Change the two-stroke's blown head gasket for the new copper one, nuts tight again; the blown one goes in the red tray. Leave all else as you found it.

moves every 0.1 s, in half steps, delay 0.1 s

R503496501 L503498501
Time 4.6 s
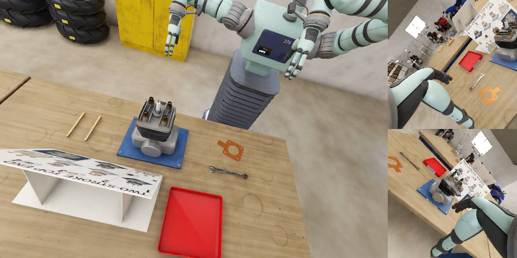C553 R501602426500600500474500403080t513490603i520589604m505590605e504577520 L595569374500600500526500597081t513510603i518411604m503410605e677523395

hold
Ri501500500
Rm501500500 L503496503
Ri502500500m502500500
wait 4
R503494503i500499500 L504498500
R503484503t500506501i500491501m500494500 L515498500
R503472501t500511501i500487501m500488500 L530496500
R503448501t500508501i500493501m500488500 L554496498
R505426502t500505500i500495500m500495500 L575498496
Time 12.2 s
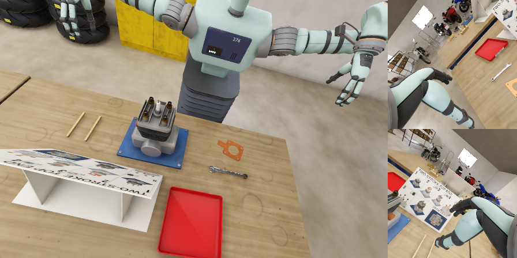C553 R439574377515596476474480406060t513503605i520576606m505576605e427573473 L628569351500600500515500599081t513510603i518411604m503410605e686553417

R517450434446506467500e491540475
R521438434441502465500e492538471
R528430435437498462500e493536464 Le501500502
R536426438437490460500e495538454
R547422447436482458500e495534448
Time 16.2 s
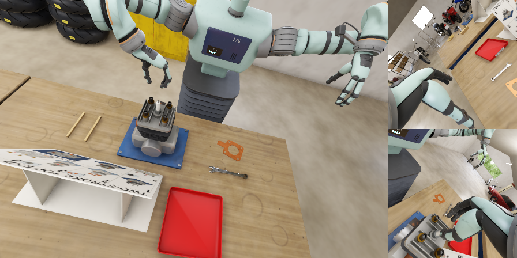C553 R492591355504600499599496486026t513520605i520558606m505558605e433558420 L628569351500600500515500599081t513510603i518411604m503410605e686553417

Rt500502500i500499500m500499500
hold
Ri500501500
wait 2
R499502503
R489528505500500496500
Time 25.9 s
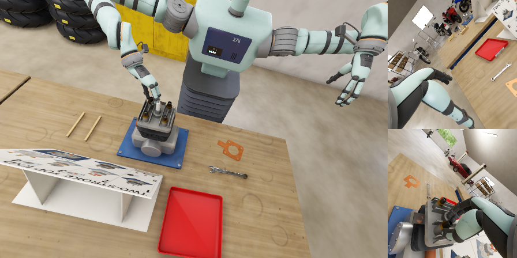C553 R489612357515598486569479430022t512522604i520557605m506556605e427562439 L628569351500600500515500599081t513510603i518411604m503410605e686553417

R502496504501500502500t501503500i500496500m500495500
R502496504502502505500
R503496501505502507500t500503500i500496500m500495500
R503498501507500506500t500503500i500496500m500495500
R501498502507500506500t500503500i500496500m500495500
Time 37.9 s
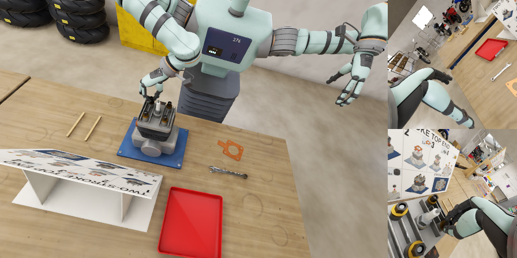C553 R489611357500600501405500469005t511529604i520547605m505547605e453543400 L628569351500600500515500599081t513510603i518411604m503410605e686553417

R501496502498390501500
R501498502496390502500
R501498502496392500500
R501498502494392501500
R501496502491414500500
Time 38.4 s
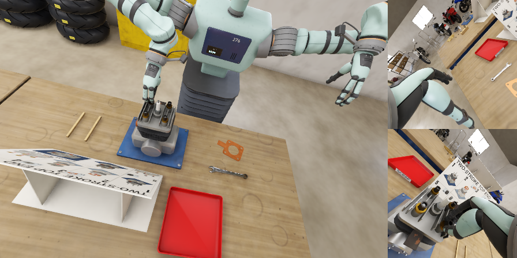C553 R489611357499600497481497402005t512529604i520547606m505547605e436548421 L628569351500600500515500599081t513510603i518411604m503410605e686553417

R501496502495458498500
hold
hold
hold
R501496502497502499500t501506498i500497499m500497499
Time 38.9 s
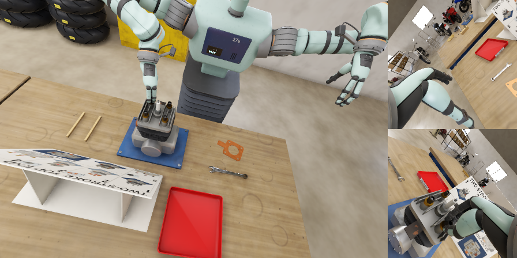C553 R489611357500600494510494401006t512528604i520547606m505546605e432552431 L628569351500600500515500599081t513510603i518411604m503410605e686553417

R501496502495502498500t500501500i500499500m500499500
R501498502493502499500t500499500i500501500m500501500
R502498504494506501500t500499500i499502500m500502500
R503498501500516500500t500498500i500503500m500503500
R503498501504532500500t500498500i500503500m500503500
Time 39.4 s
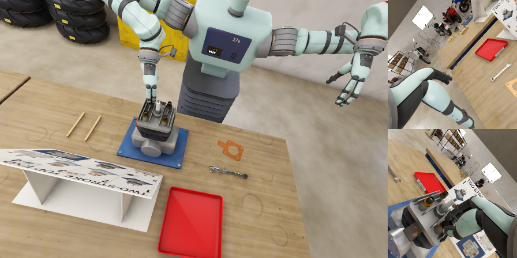C553 R489611357500599490504490401010t512526605i520549606m505549606e431552431 L628569351500600500515500599081t513510603i518411604m503410605e686553417

R502498499510564498500t501493500i500508500m500509500
R502496499514594496500t501495500
R502496499509608496500t501498500m500505500
R500498500505610498500i500501500
R499496503504610498500
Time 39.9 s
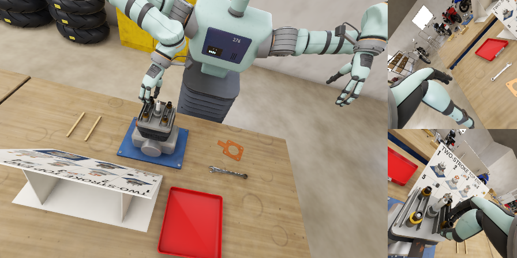C553 R489611357500600499428499431023t513521605i520557606m505557606e443547410 L628569351500600500515500599081t513510603i518411604m503410605e686553417

R500496504502610499500
R500498504502610499500
R499498503501610497500
R499498503500610496500
R499498503498608496500
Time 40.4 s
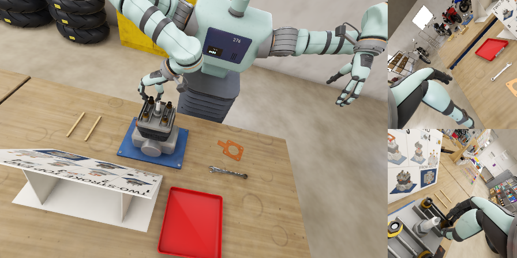C553 R489611357503600499405503530022t513522605i520556606m505557606e456547395 L628569351500600500515500599081t513510603i518411604m503410605e686553417

R497498503498606496500
R498498505498608496500
R500498504500608500500e488540492
R499500503503606501500
R498500501504606500500
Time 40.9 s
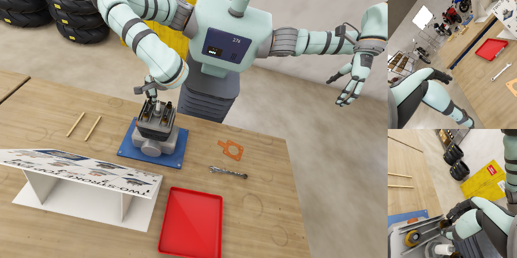C553 R489611357501600496468504595022t513522605i520556606m505557606e454555393 L628569351500600500515500599081t513510603i518411604m503410605e686553417

R498498501504608500500
R499498503504608498500
R497500503503608497500
R497500503503608497500
R497498503504608494500
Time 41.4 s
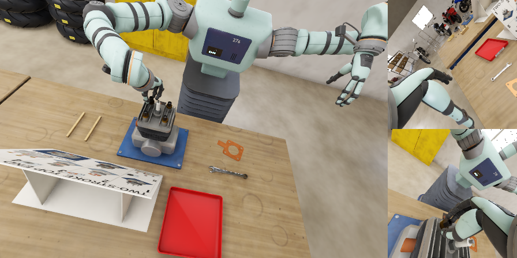C553 R489611357499600500566500575022t513522605i520556606m505557606e443575399 L628569351500600500515500599081t513510603i518411604m503410605e686553417

R497498503502608490500
R499498503501608487500
R499498503498608481500e461554591
R497498503495608478500
R498498505492608482500e472534600
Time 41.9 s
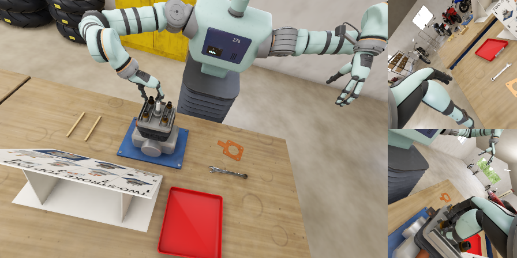C553 R488611357511599498597488480022t513522605i520556606m505557606e431591419 L628569351500600500515500599081t513510603i518411604m503410605e686553417

R501496506491600489500e483524580
R504494505492562492500
hold
hold
hold
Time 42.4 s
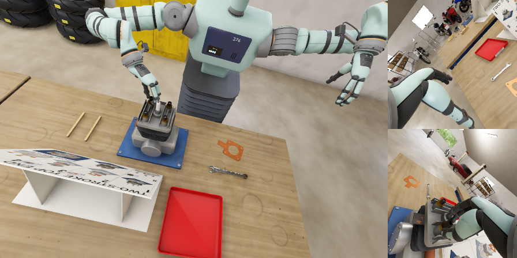C553 R489611357515598485569479431022t513522605i520556606m505557606e426596436 L628569351500600500515500599081t513510603i518411604m503410605e686552417

hold
hold
R500498504
hold
hold
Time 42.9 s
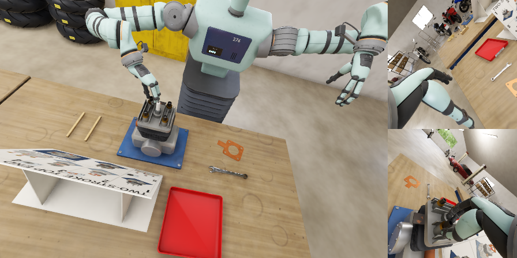C553 R488611357515598485569479431022t513522605i520556606m505557606e426596436 L628569351500600500515500599081t513510603i518411604m503410605e686552417

R500496500504482505500t500504500i500496500m500497500
R500496500506464508500t500506500i500493500m500495500
R500496500506458508500t500506500m500494500
R502496499507458510500t500506500i500493500m500494500
R503496501506474508500t500506500i500493500m500494500
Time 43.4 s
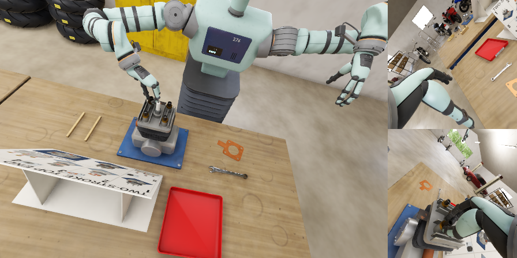C553 R488611357512599493586486451011t513527605i520550606m505552606e427594431 L628569351500600500515500599081t513510603i518411604m503410605e686552417

R501496502503490507500t500501499i500498499m500494499
Rm500494500
R501498502501498502500m500494500
R501498502501486502500t500508499i499493499m500499499
R499498503502468504500t501513497i499491498m500499497
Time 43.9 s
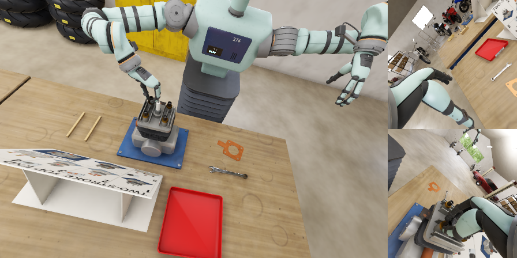C553 R489611357508600496591491460008t513526605i520549606m505545607e428592426 L628569351500600500515500599081t513510603i518411604m503410605e686552417

R499498503501436508500
R503498501500406511500t500511497m500497498
R503496501500392509500t501511497m500495498
R503496501499390507500t501512496i497492497
R503496501498390505500m500494497
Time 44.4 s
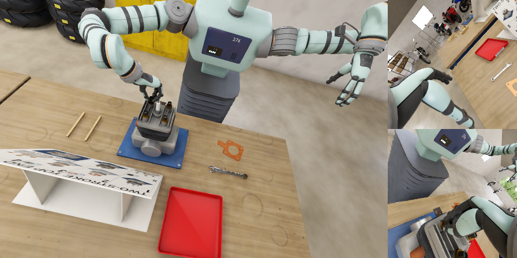C553 R488611357502600500593498536004t513530605i521547606m505547605e435585411 L628569351500600500515500599081t513510603i518411604m503410605e686552417

R502496504498390505500
R502496504497390503500
R501496502495390502500m499495498
R501496502495390502500
R499496503495390502500
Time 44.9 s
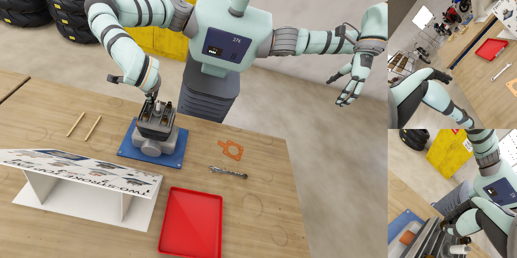C553 R489611357501600498504502600004t513530605i521547606m505546605e450563394 L628569351500600500515500599081t513510603i518411604m503410605e686552418

R499496503494388501500
R499496503496388500500
R498496501499388503500
R500496500500390504500
R500496500502390504500e501468517
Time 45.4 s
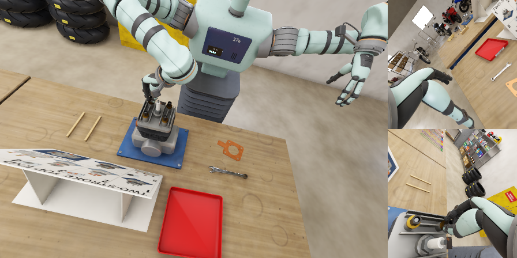C553 R489611357503600498420504560004t513530605i521547606m504546605e457549394 L628569351500600500515500599081t513510603i518411604m503410605e686552418

R498496501502388504500
R500496500500390504500
R500496500500390504500
R500496500499390503500
R498496501500392500500
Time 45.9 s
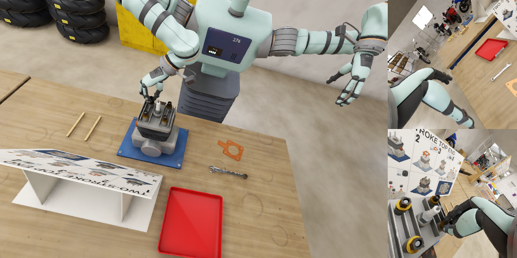C553 R489611357499600500409499458004t512529605i520546606m504546605e452542402 L628569351500600500515500599081t513510603i518411604m503410605e686553417

R498496501498392501500
R501496502496392500500
R499496503496390500500
R499496503494398501500
R499496503493438499500
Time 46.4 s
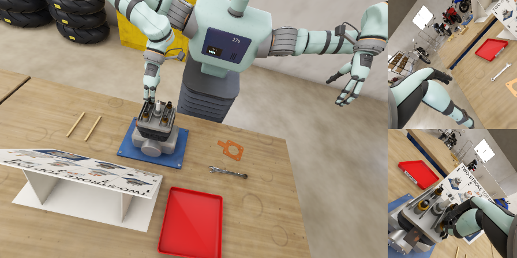C553 R489611357499600497492497400004t512529605i520546606m504546605e435548424 L627569351500600500515500599081t513510603i518411604m503410605e686553417

R500496500
hold
R500496500
Rt502510497i499495498m500496498
R501496502497502499500t501503499i500498499m500499499
R501496502495502498500t500499500i500501500m500501500
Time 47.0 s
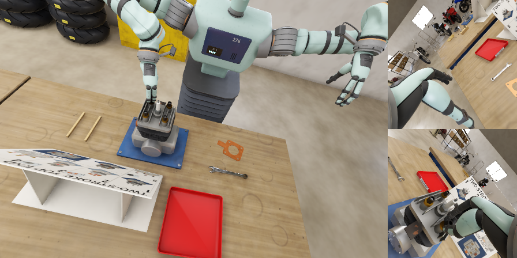C553 R489611357500600494510494401004t512529605i521546606m504546605e432551432 L628569351500600500515500599081t513510603i518411604m503410605e686553417

R501496502493504499500t500499500i499501500m500501500
R501496502494506501500t500498500i500502500m500502500
R501498502500516500500t500498500i500502500m500503500
R501498502504532498500t500495500i500507500m500506500
R500498500510564498500t500494500i499510500m500510500
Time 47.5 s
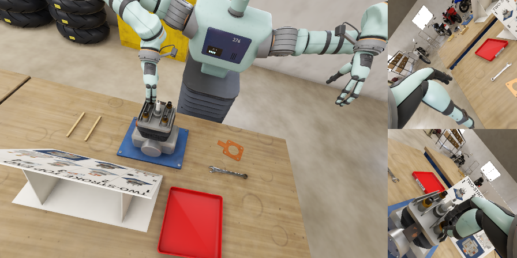C553 R489611357500599490503490401010t512526605i521548606m504549605e432551431 L628569351500600500515500599081t513510603i518411604m503410605e686553417

R499498498514594496500t501497499i499507499m501507500
R502498499509606496500e563464400
R503496501505610498500m501500500
R501496502504610498500
R499498503502610499500
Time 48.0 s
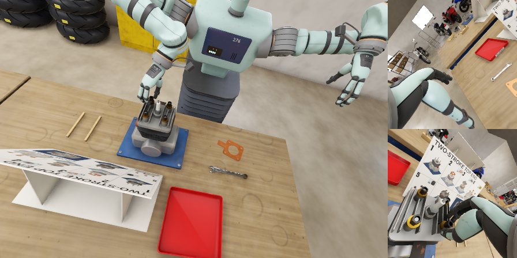C553 R489611357500600499427499431022t513522604i520557605m505557605e444545410 L628569351500600500515500599081t513510603i518411604m503410605e686553417

R499498503502610499500
R499498503501610497500
R499498503500610496500
R498498505499608494500
R498498505498606496500
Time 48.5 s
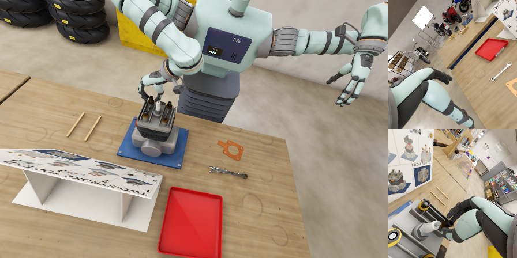C553 R489611357503600499405503530022t513522604i520557605m505556605e457546396 L628569351500600500515500599081t513510603i518411604m503410605e686553417

R499498503497606499500e489548485
R499498503500608500500e485546491
R499500503503608501500
R499498503504606500500
R499498503504608498500
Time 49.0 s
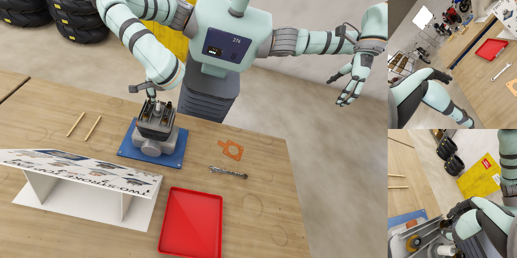C553 R489611357500600496478504598022t513522604i520557605m505556605e453557393 L628569351500600500515500599081t513510603i518411604m503410605e686553417

R497498503504608498500
R497500503503608497500
R496500502503608497500
R496498502504608494500
R499498503502608490500
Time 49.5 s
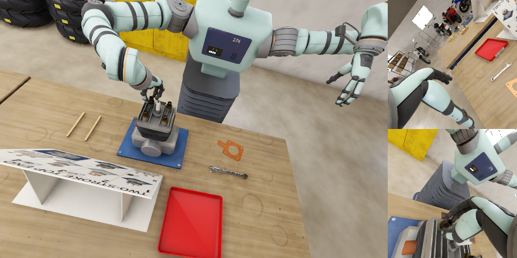C553 R489611357500600501574500568022t513522604i520557605m505556605e441576402 L628569351500600500515500599081t513510603i518411604m503410605e686553418

R499498503500608485500
R497498503498608481500
R496498506495608478500e463530604
R498498505492610482500
R501496506491602489500
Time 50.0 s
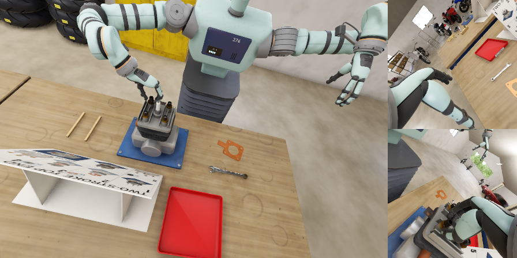C553 R488611357513599496594486470022t513522604i520557605m505556605e428588426 L628569351500600500515500599081t513510603i518411604m503410605e686553418

R505494507492560492500
hold
hold
hold
hold
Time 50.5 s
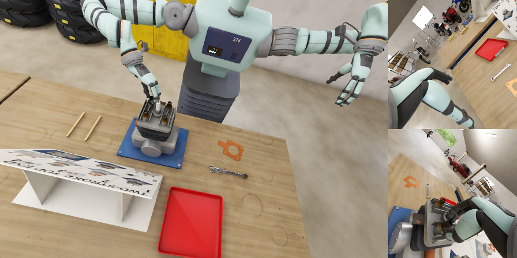C553 R488611357515598485569479430022t513522604i520557605m505556605e425584438 L628569351500600500515500599081t513510603i518411604m503410605e686552417

R502496504
R502496504501494502500t500504500i500497500m500495500
R501498502504482505500
R502498499506478508500i500496500m500495500
R502498499506488508500t500503500i500496500m500495500
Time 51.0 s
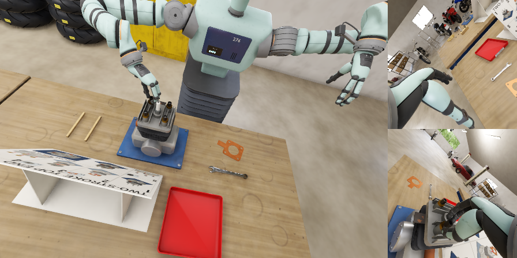C553 R488611357514598488573481435017t513524604i520555605m505553605e425585437 L628569351500600500515500599081t513510603i518411604m503410605e686552417

R501496502505496507500m500495500
R502496504505498507500t500503500i500496500m500495500
R501496502505492507500t499498500i500496500m500495500
R501496502502480504500i500496500m500500499
R501498502502454504500t499500500i500501500m500498499
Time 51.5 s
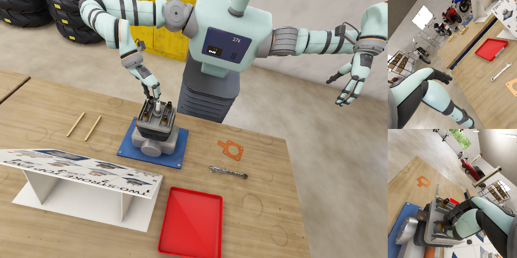C553 R488611357508599494580490441009t513526604i520550605m506547606e426584432 L628569351500600500515500599081t513510603i518411604m503410605e686552417

R500498500503422507500t500505499i500499499m500497498
R500498500504402509500t501510498i499497498m500495498
R503496501501396508500t501511497i499495498m499494498
R503496503499396507500
R502496505497396508500
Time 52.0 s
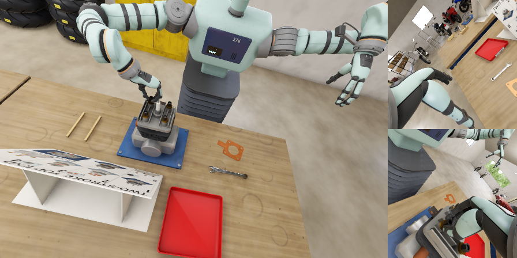C553 R489611357504600501599496510007t513528604i520550605m505545605e432583415 L628569351500600500515500599081t513510603i518411604m503410605e686552417

R502496504496396506500i499495499m500497499
R502496504498396505500
R500496504495396504500m500497498
R499496503495396502500
R499496503495396502500
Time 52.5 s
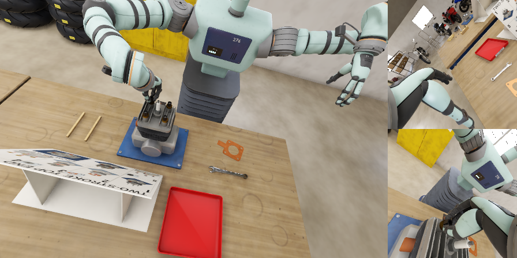C553 R489611357500600499545501589005t513528604i520549605m505544605e445570397 L628569351500600500515500599081t513510603i518411604m503410605e686553418

R499496503495394502500t499509498i499494498
R497498503495394502500
R497498503494394501500
R498498501498394501500
R498498501502396504500i499493498m500495498
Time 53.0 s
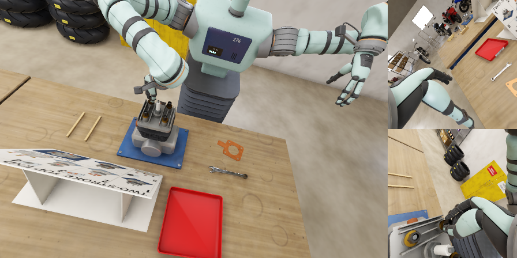C553 R489611357503600496440505580005t512529604i520549605m505545605e457549394 L628569351500600500515500599081t513510603i518411604m503410605e686552418

R498498501502396504500
R498498501502396504500e494476520
R500498500500396504500
R500496500500396504500
R500494500499398503500t501510497m500494498
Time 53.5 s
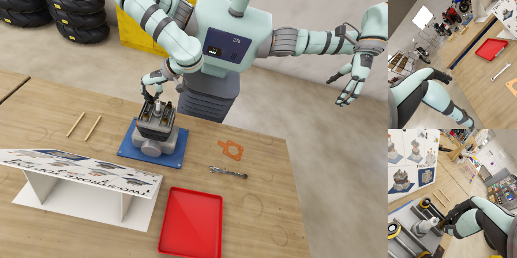C553 R489611357501600500400501501005t511529604i521548605m505545605e456543398 L628569351500600500515500599081t513510603i518411604m503410605e686553417

R500496500500398500500
R500496500500398500500
R500496500498398501500
R501496502496396502500
R501496502494396501500
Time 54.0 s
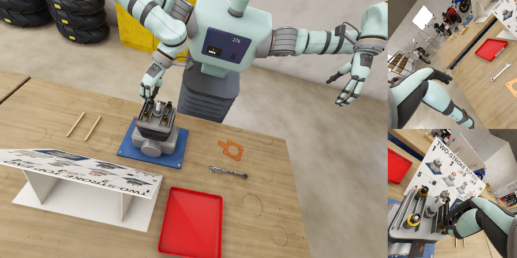C553 R488610357499600500445499416005t511529604i520548605m505545606e441544415 L628569351500600500515500599081t513510603i518411604m503410605e686553417

R501494502494414501500
R501492502496446500500t503511496m500494497
R503488501499472498500
R503484501501484497500t502509497m500495497
R501480502501488497500t501507498i498495498m500496498
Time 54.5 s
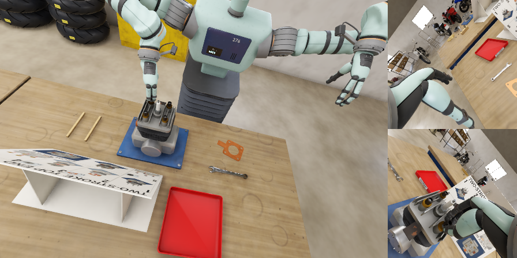C553 R489609357499600495510495401004t512529604i521548605m505544605e432550431 L628569351500600500515500599081t513510603i518411604m503410605e686553417

R499472503500492500500
R499474503m500497499
hold
hold
hold
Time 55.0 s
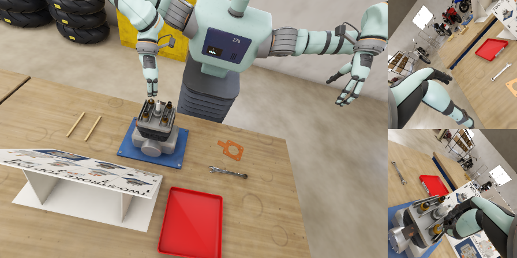C553 R489604357500600495516495401005t513528604i520549605m505544605e432550434 L628569351500600500515500599081t513510603i518411604m503410605e686553417

hold
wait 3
R500484500502500499500
R498474501506500499500
R495472504507508501500
R489476509504522500500
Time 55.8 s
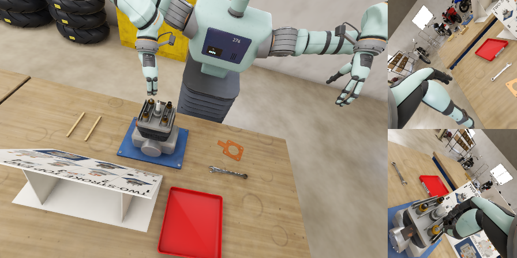C553 R489602357500600497516497401005t513528604i520549605m505544605e432549433 L628569351500600500515500599081t513510603i518411604m503410605e686553417

R479484516503544501500
R467494523501564502500
R456498530500582500500t499509497m500496498e508484494
R452498534500596500500t499510497
R448496536499602503500t499511496i499494498
